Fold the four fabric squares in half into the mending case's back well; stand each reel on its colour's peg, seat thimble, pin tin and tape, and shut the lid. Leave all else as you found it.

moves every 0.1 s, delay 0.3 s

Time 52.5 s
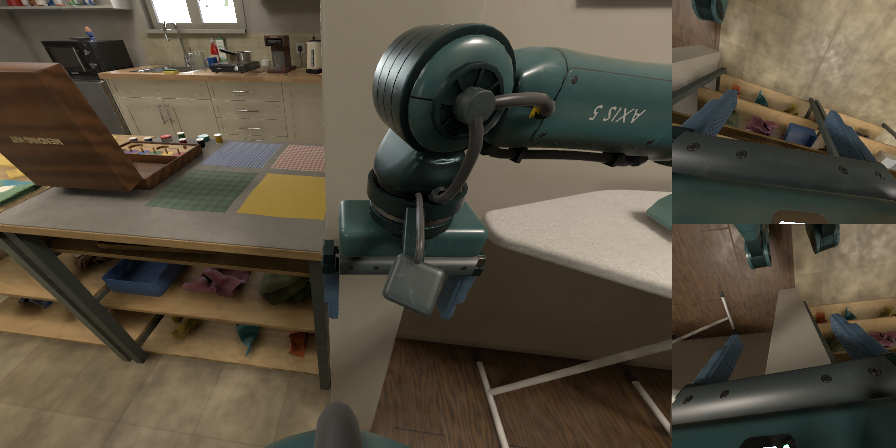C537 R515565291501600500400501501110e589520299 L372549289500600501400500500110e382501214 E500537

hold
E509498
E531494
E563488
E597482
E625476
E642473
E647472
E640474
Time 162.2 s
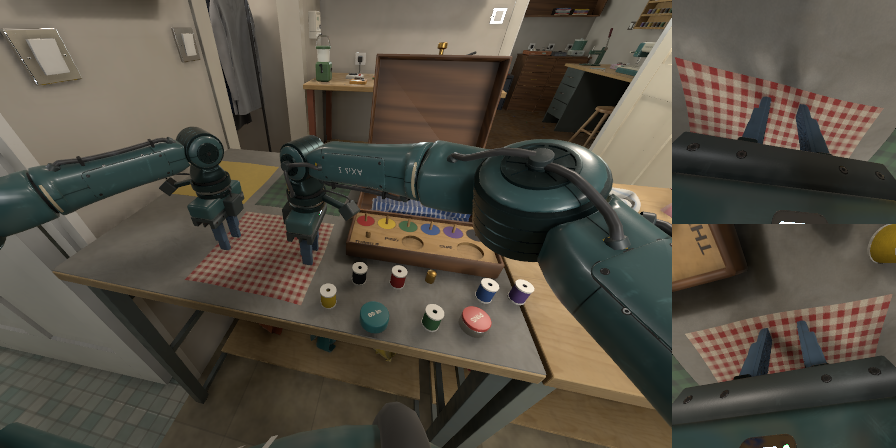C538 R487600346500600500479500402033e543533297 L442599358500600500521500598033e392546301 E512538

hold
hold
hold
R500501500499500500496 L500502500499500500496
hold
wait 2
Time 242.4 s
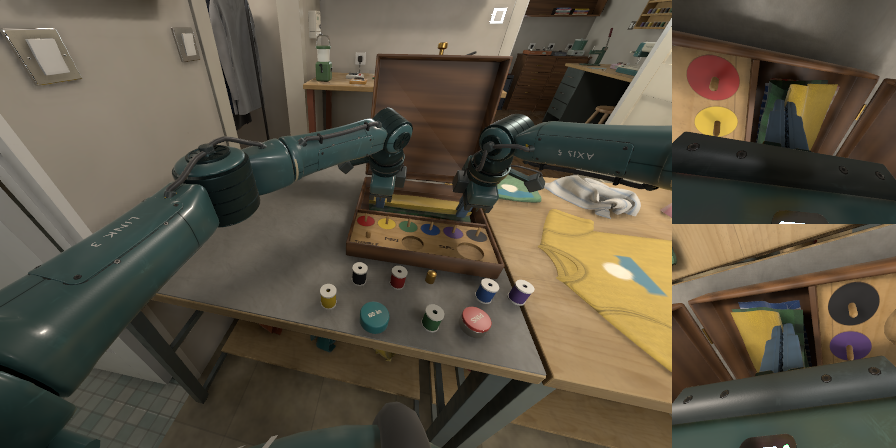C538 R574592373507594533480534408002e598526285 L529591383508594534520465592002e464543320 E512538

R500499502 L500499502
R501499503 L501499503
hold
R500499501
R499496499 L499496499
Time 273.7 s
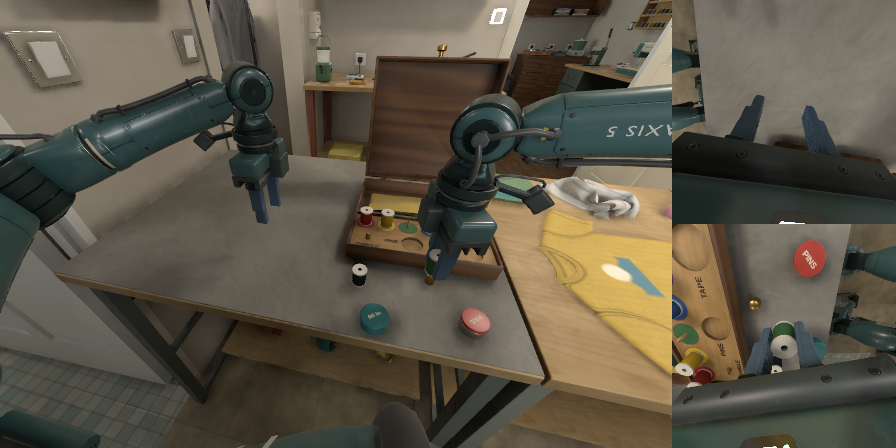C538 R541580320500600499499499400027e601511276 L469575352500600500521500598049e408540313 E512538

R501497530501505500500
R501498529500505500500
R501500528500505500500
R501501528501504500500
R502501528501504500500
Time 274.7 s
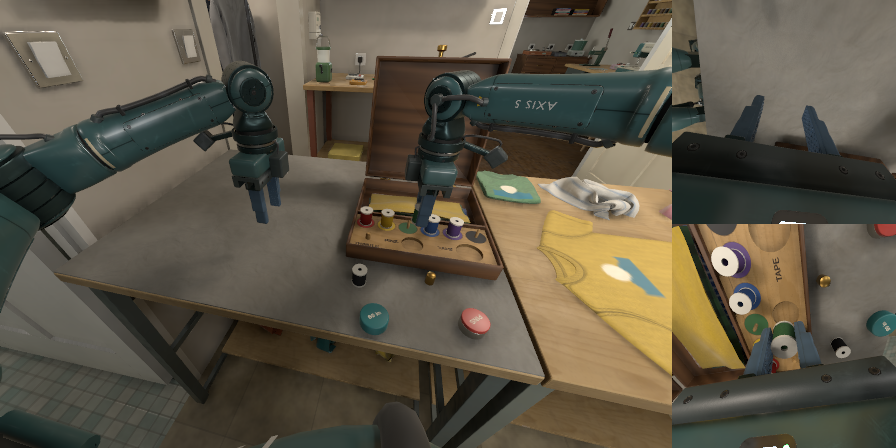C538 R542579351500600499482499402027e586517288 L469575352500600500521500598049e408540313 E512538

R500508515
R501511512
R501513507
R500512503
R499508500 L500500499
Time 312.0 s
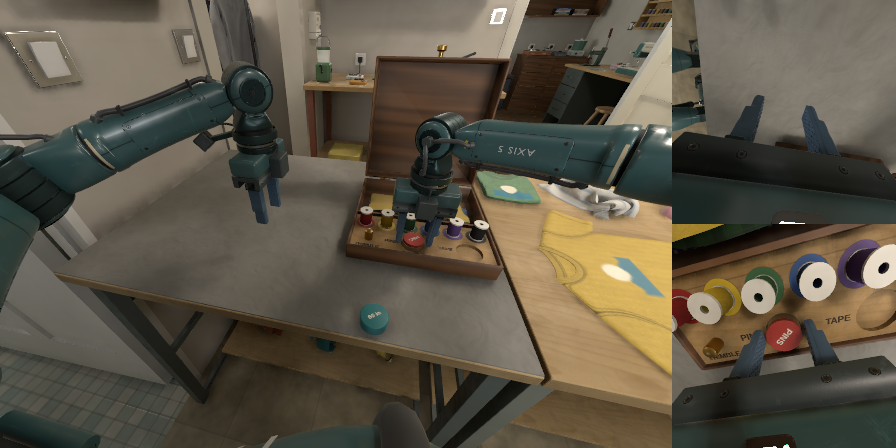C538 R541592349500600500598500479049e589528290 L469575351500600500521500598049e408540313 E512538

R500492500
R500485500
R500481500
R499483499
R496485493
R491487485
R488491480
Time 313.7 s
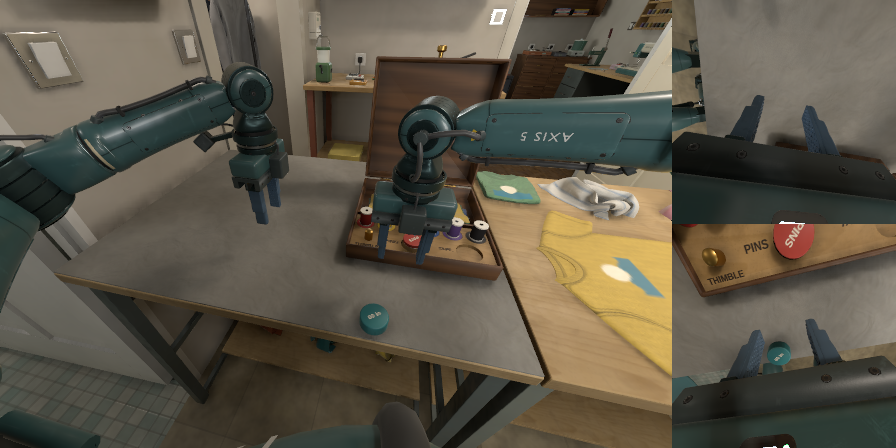C538 R528583327500600501598500479053e591518286 L469575351500600500521500598049e408540313 E512538

R488509480499500500503
R489510482
R490509483
R491509486
R493508488
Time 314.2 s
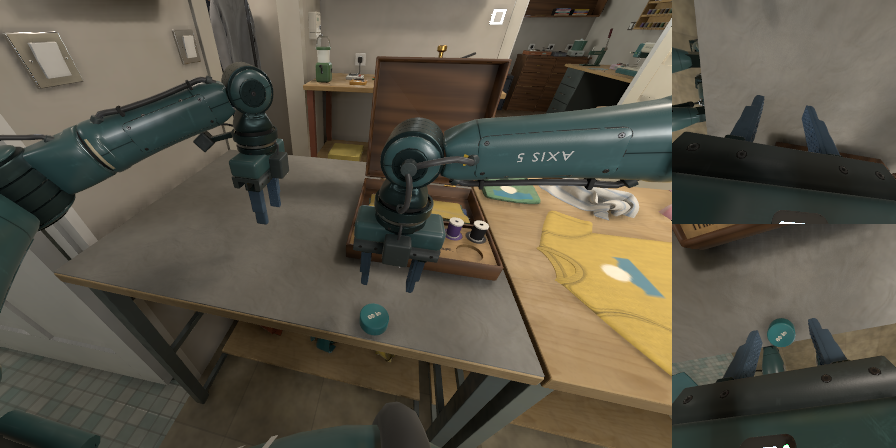C538 R521586316500600500598500479059e590517286 L469575351500600500521500598049e408540313 E512538

R496504493500500500500
hold
hold
hold
R500504500
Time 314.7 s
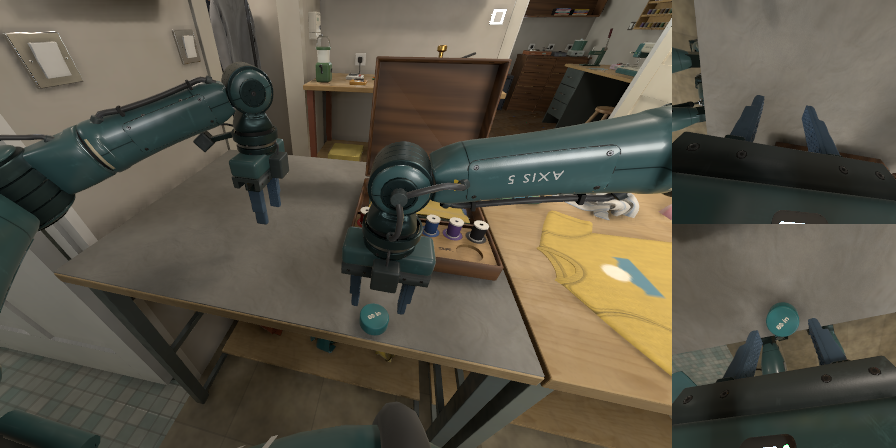C538 R517590309500600500598500479059e588518288 L469575351500600500521500598049e408540313 E512538

R499508500
R499511501
R499512501
R499513500
R499513500500500500497
R500511500
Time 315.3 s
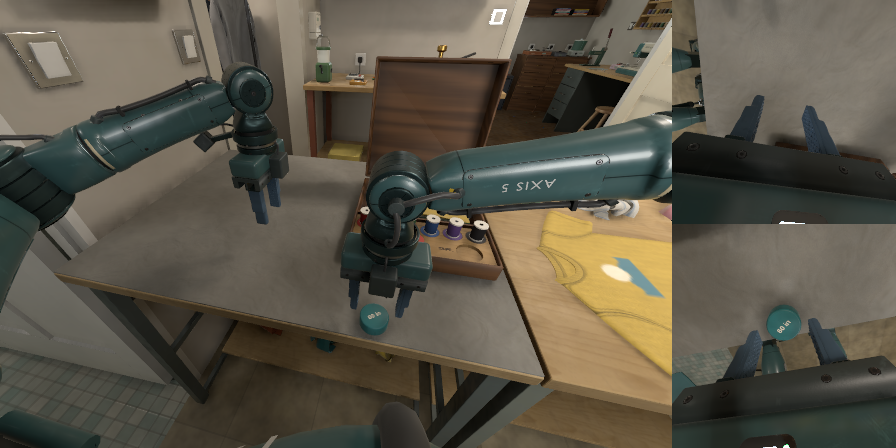C538 R516593309500600500598500479059e587519288 L469575351500600500521500598049e408540313 E512538

R500509500
R500506500
hold
hold
R500499500500500500497
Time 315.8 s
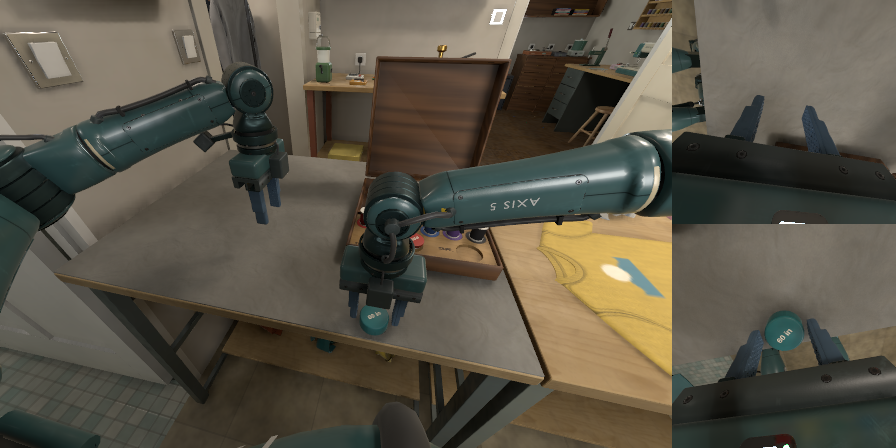C538 R516599309500600500598500479056e586522290 L469575351500600500521500598049e408540313 E512538

hold
R500500500500500500497
hold
R500500500500500500497
hold
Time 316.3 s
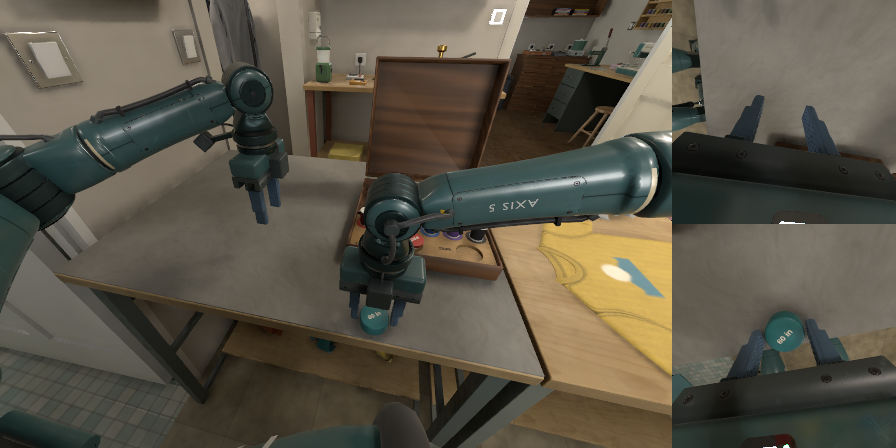C538 R516599309500600500598500479053e586522290 L469575351500600500521500598049e408540313 E512538

R500500500500500500497
hold
R500500500500500500497
hold
R500500500500500500497
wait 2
R500492500
R500485500e501489496
R500481500
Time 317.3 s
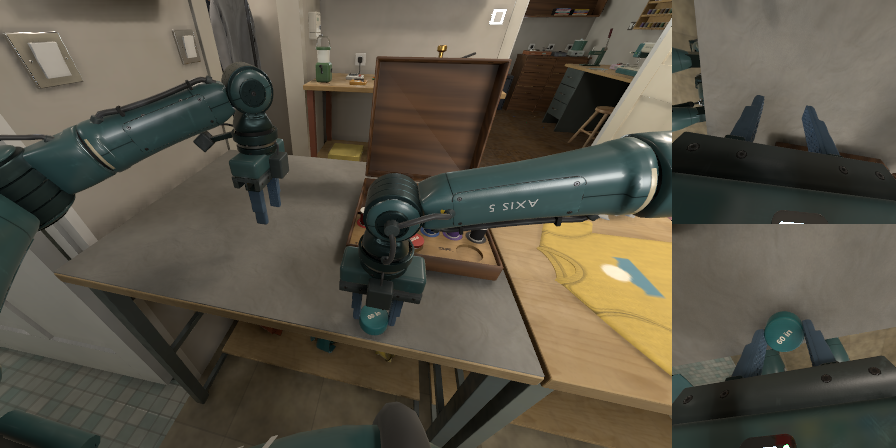C538 R516599309500600500598500479046e586522290 L469575351500600500521500598049e408540313 E512538

R501480500
R502481501
R504483502
R511485507
R518486512
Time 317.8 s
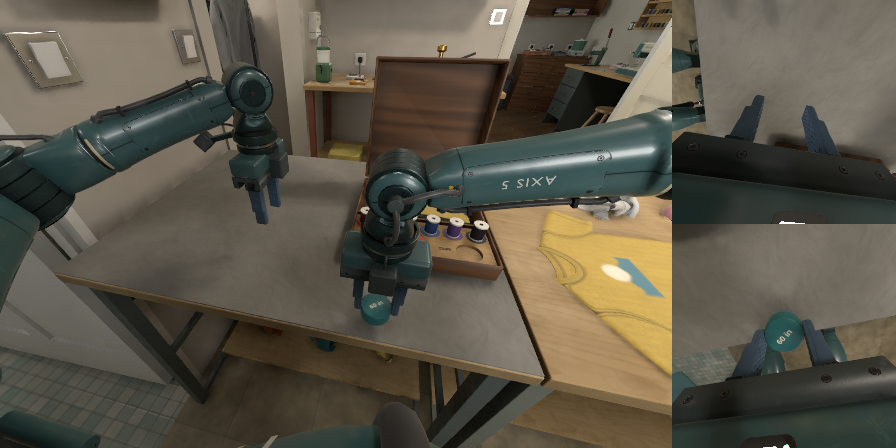C538 R516591309500600500598500479046e587518288 L469575351500600500521500598049e408540313 E512538

R524488515
R525491516
R525493516
R525494517
R526495517
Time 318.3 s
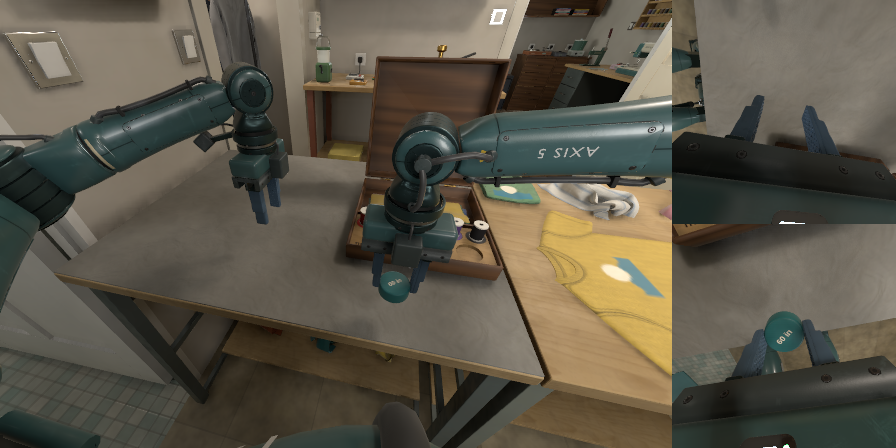C538 R525583314500600500598500479046e592516285 L469575351500600500521500598049e408540313 E512538

R527496517
R527497517
R527498517
R526498518
R526499517
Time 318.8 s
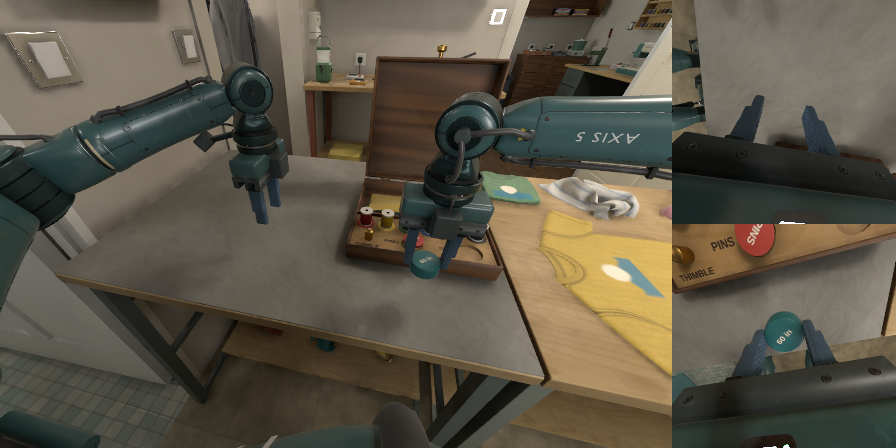C538 R537581322500600500598500479046e600517281 L469575351500600500521500598049e408540313 E512538

R526501517
R526502517
R524502516
R523503515
R521504514
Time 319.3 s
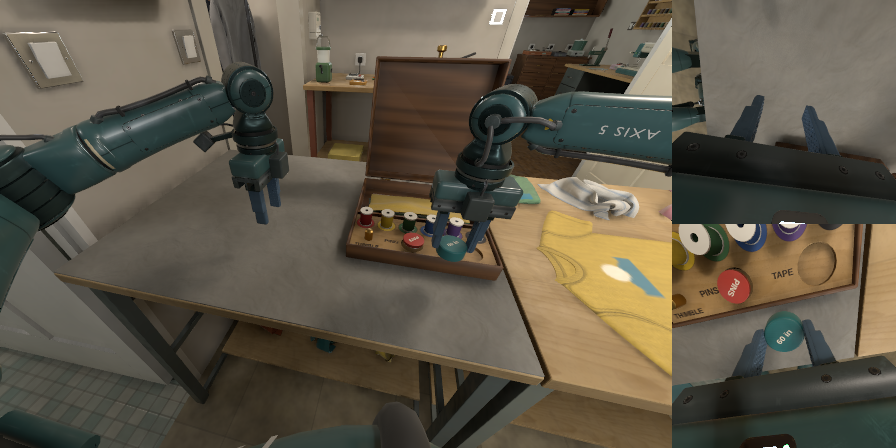C538 R552580332500600499598500479046e604520278 L469575351500600500521500598049e408540313 E512538

R520504513
R518504511
R516506510501500500500
R511510507e501502500
R505511504
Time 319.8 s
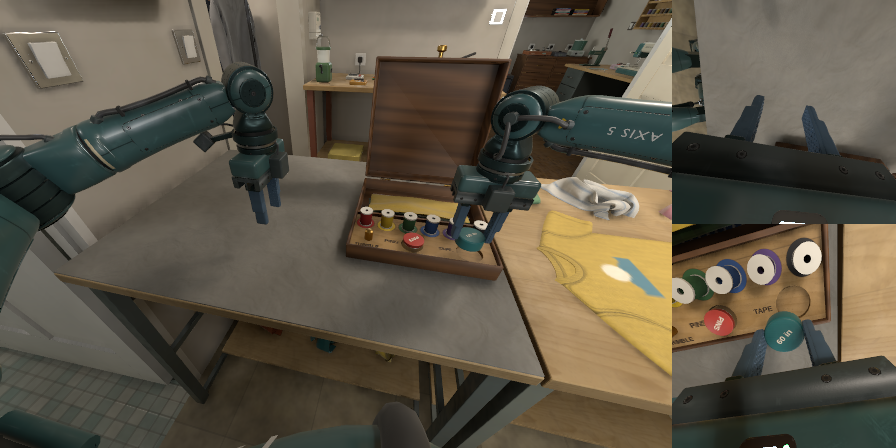C538 R564582340500600499598500479046e606523278 L469575351500600500521500598049e408540313 E512538

R501507501
hold
hold
hold
hold
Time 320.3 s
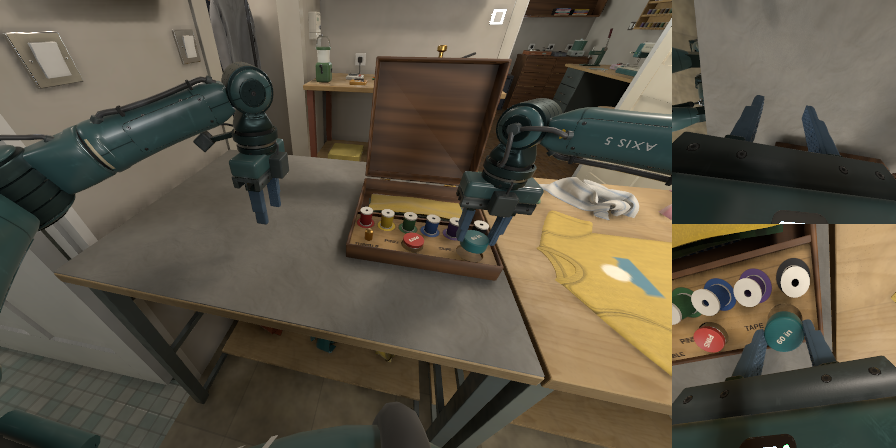C538 R568586342500600500598500479046e607525278 L469575351500600500521500598049e408540313 E512538

R500501501
R500503501
R500506501
R500506500
R500506500
R500506500
R501507501
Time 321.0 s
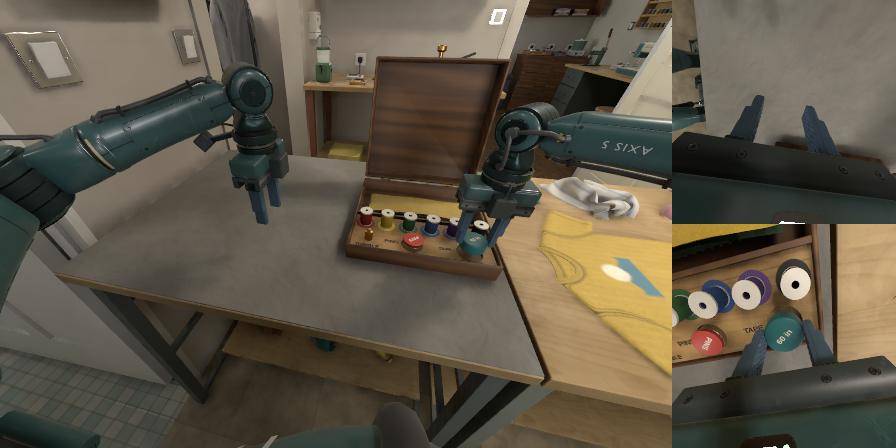C538 R568587343500600500598500479046e607525278 L469575351500600500521500598049e408540313 E512538

R501507500
R500506500
R500505500
R500504500
R500504500
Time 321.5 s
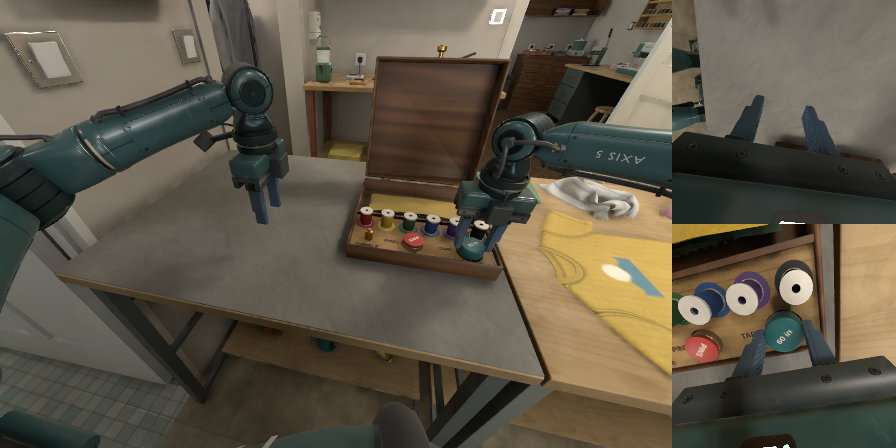C538 R568591343500600500598500479046e607527278 L469575351500600500521500598049e408540313 E512538

hold
hold
hold
R500500500500500500507
hold
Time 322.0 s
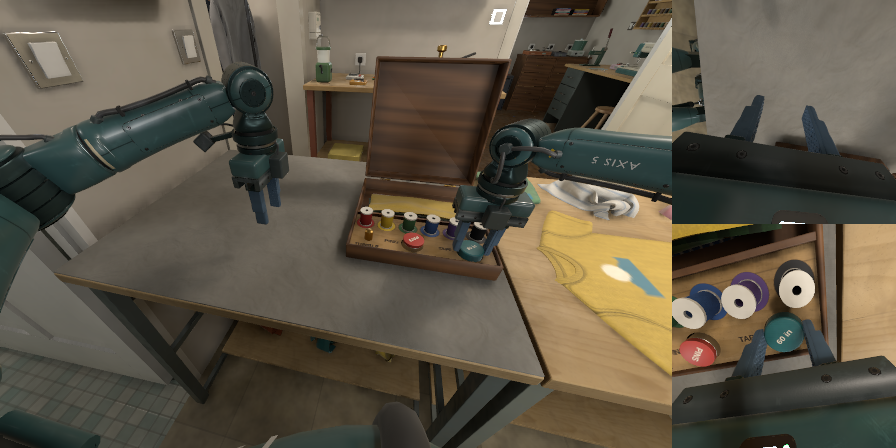C538 R568593343500600500598500479046e607528278 L469575351500600500521500598049e408540313 E512538

hold
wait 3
R500492500
R500484500501500500500
R500478501502500500500
R500477501503500499500
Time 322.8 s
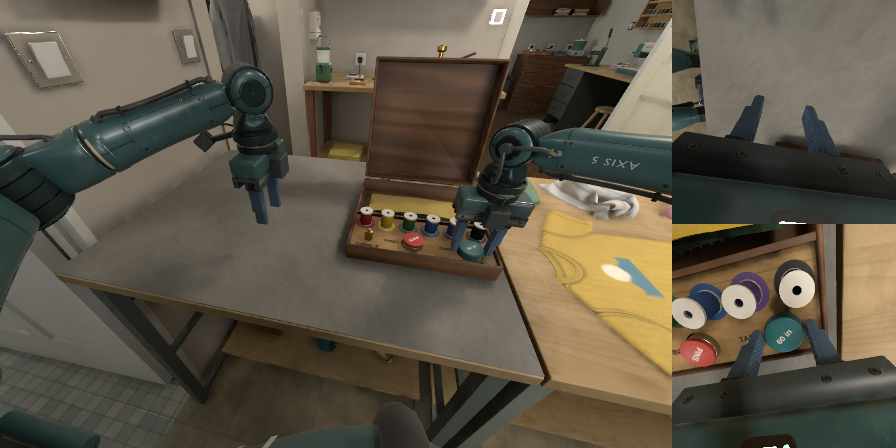C538 R568593343500600500598500479053e607528278 L469575351500600500521500598049e408540313 E512538

R500475503505500499500
R500473505508500498500
R500471509511500497500
R499470513514500497497
R499469518517500497500
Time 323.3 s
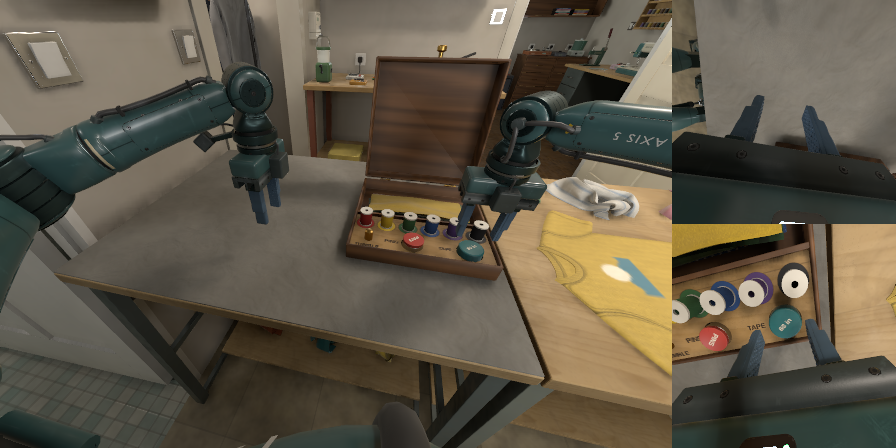C538 R568584343501600504598500479053e608523276 L469575351500600500521500598049e408540313 E512538

R499468520518500496500
R498467522519500496500e497484494
R497466523519500496500
R497465523518500496500
R496465523517500496500
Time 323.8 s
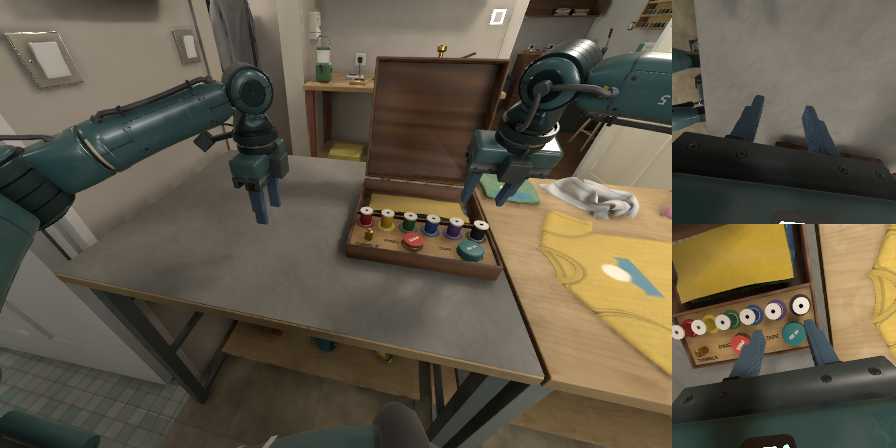C538 R568568350506596528598500479050e609516273 L469575351500600500521500598049e408540313 E512538

R495465524516500497500
R494465526515500497500
R494466527515500497500
R494467528515500497500
R495469527515501497500
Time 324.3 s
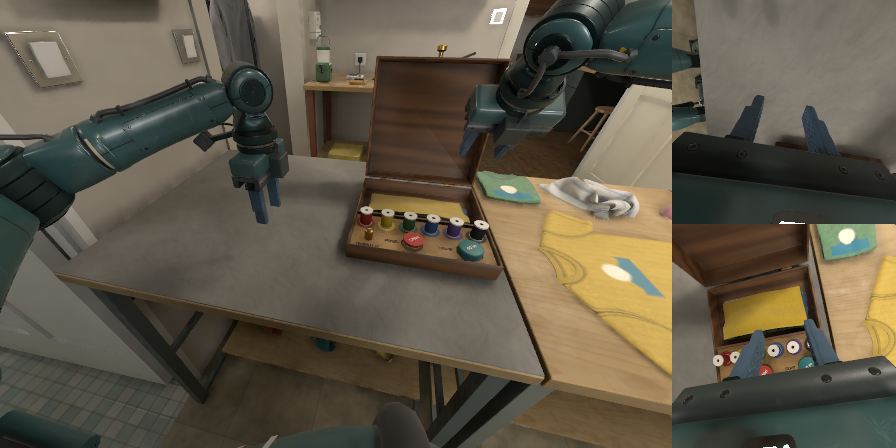C538 R566547363513580559598500479050e606510271 L469575351500600500521500598049e408540313 E512538

R495470528515501497497
R495473528514500497500
R495476528513500497500
R496478528513500497500e484497509
R497479528512500497500
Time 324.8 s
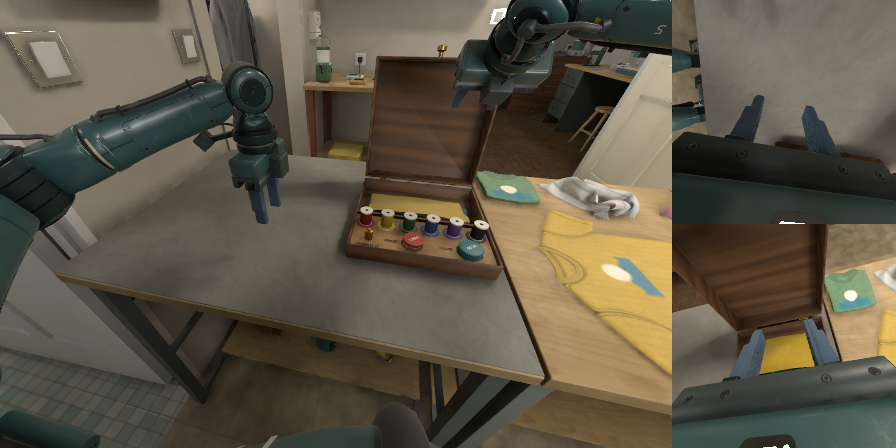C538 R563530378517560578598500478048e599507275 L469575351500600500521500598049e408540313 E512538

R497481527512500498500
R497484526511500498500
R498485525510500498500
R498487523509500498500
R498489521508500498500
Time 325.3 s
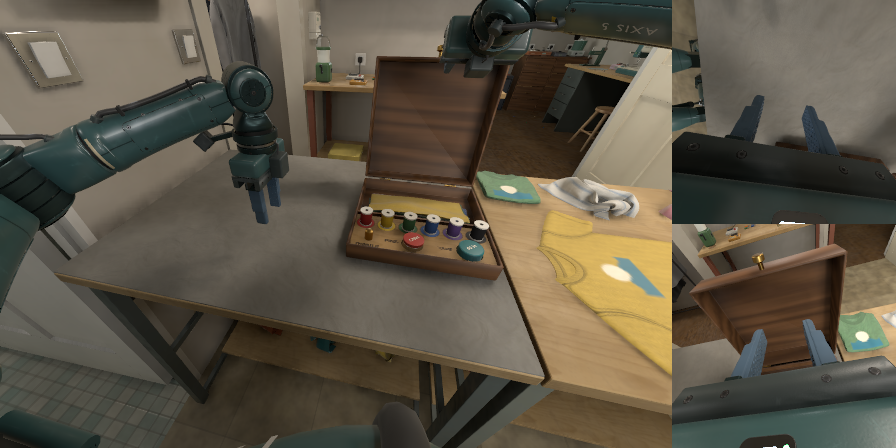C538 R561519393520540589598500479047e590506280 L469575351500600500521500598049e408540313 E512538

R499491518507500499500
R500495511504500499500
R500498504
hold
hold
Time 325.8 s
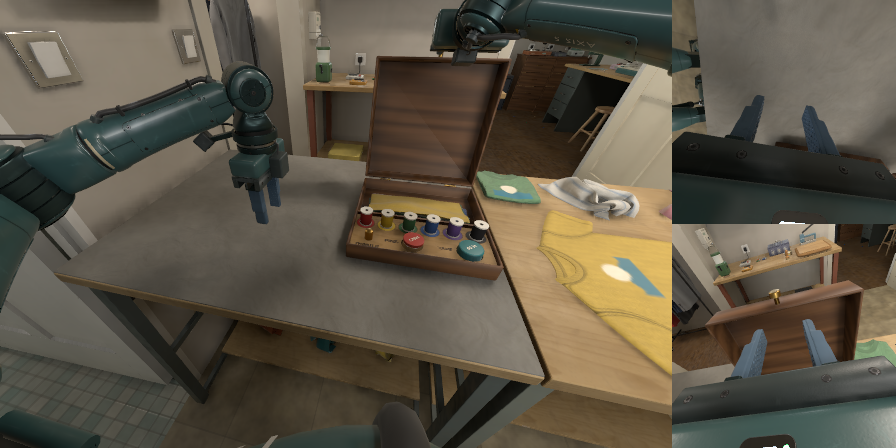C538 R559512405520526594598500479047e582509286 L469575351500600500521500598049e408540313 E512538

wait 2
R501500499 L501500501
R504500499 L502500501 B500500502
R507499498500501500500 L505500501500501500500 B500500505
R510500497500502500500 L507500502500502500500 B500500508
R513500496500503500500 L509500503500502500500 B500500510
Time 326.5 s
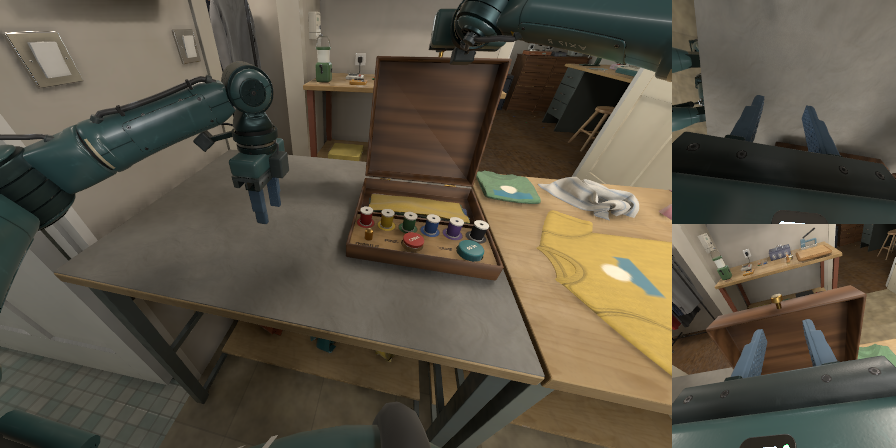C538 R560512406521524595598500479047e582510286 L469575352500600500521500598049e408540313 E512538

R517500495500503500500 L511500503500502500500 B499500513
R519500493500503500500 L514500503500503500500 B499500515
R521499492500503500500 L515500503500503499500 B499500517
R523500491500503500500 L518500503500504499500 B500500518
R525500490500504500500e515496490 L519500503500504500500 B500500520
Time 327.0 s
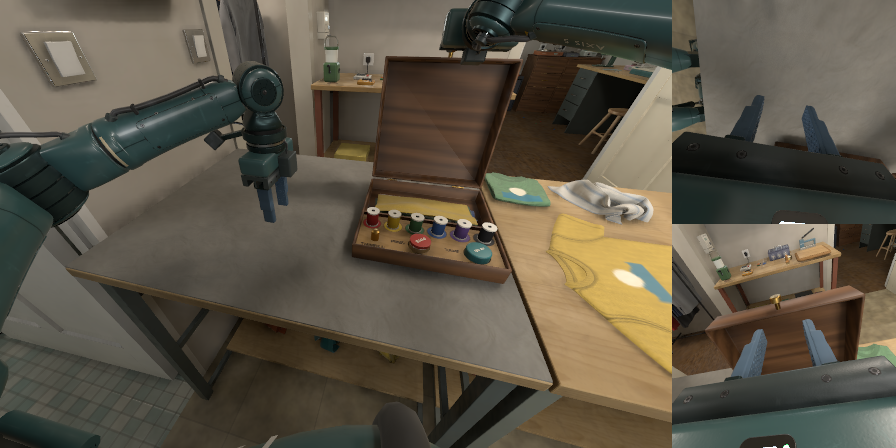C538 R565512404524524594597500475047e585509285 L473575353500600500524500597049e411540315 E512538

R527500489500505500500e514495489 L520500504500504500500 B500500521
R528500488500505500500 L521500503500505500500 B499500523
R529500488500504500500 L521500503500505500500 B499500523
R529500487500504500500 L522500503501504500500e518495505 B499500524
R529500486500505500500 L522500503501504500500 B499500524
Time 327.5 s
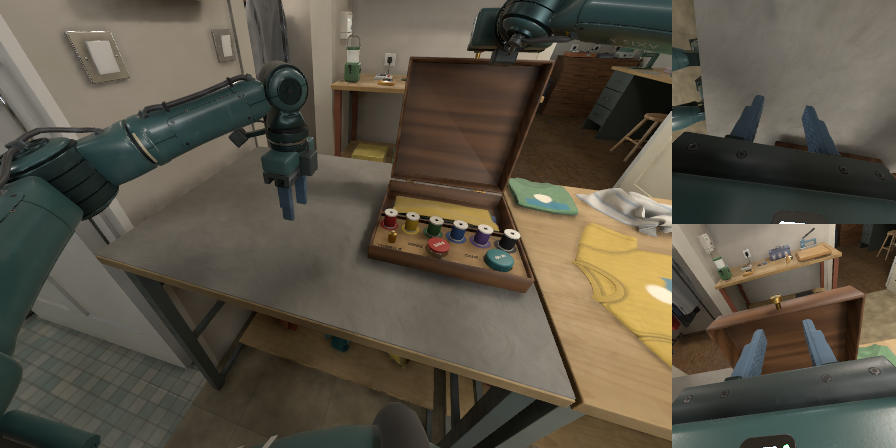C538 R576512399529524593595500470047e592508281 L481575354500600500530500595049e418539317 E512538

R528500485500505500500 L522500502500505500500 B499500524
R528500485500505500500 L522500501500505500500 B500500523
R527500486500505500500 L522500501500505500500 B500500523
R525501486500504500500 L520500501500504500500 B500500522
R522501486500504500500e511498487 L518500500500504500500 B499500520
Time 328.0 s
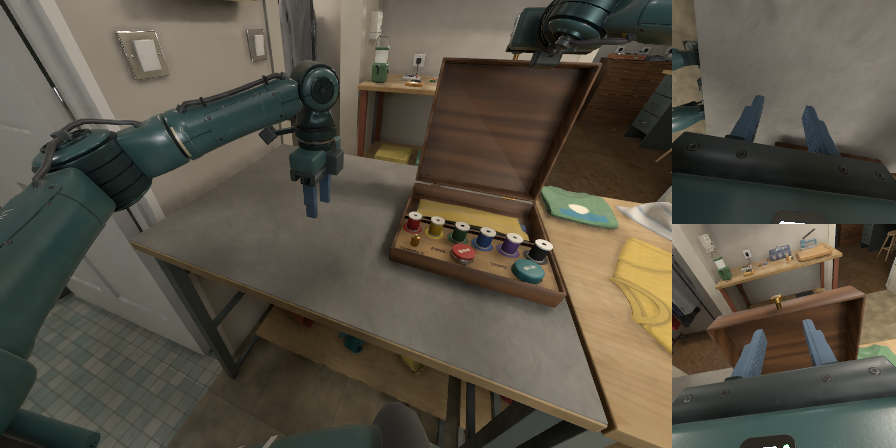C538 R593512392538524589592500461047e602508273 L494575356500600500539500592049e430538321 E512538

R522500487500504501500 L518500500500504500500 B499500519
R519499488500503500500 L516500500500503500500 B499500517
R517500489499503500500 L514500500500503500500 B500500515
R514500491500503500500 L512500500 B500500513
R512500492500502500500 L510500499501502500500 B500500511
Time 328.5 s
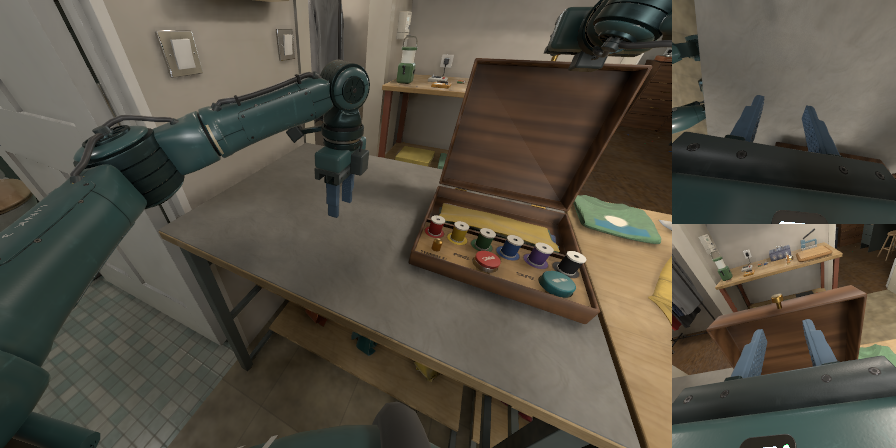C538 R606511384545524586589500454047e609508267 L505575356500600500546500589049e440537322 E512538

R509500494500501500500 L507500500 B500500508
R506500496500501500500 L505499499500501500500 B500500506
R503500498 L503500500
hold
hold
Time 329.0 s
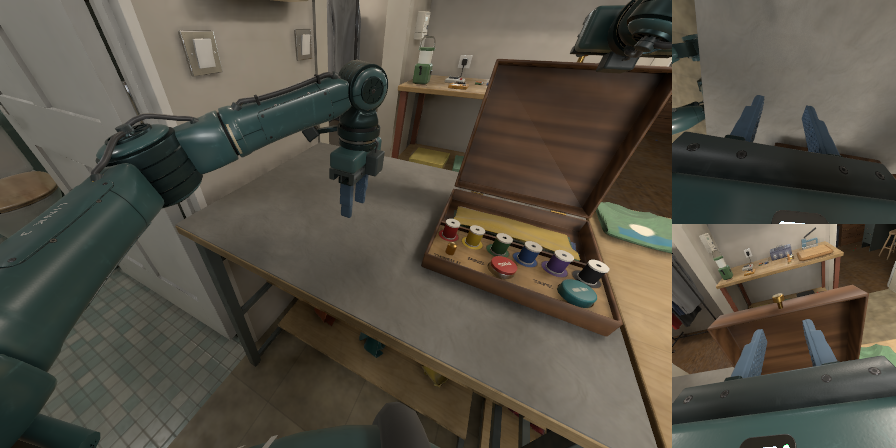C538 R613512380548524584587500450047e613509263 L510575356500600500550500587049e445537322 E512538

hold
hold
R504500507500501499500 L500500500
R508501515501501499497
R510502522502501499500
